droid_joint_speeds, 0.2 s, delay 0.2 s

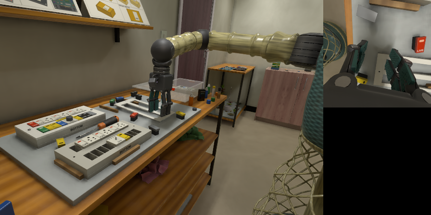R joints 97 65 79 117 90 84 19, 649 -325 864, 0 0 -100, 55 -84 1, 53. Torso joints 571. Base. Camera 841 388 1138, -26 -91 -34, -97 25 5

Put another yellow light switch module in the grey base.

[0.03, 0.33, -0.01, 0.31, -0.04, 0.05, 0.23, 0.53, -0.013, 0.000, 0.000, 0.00]
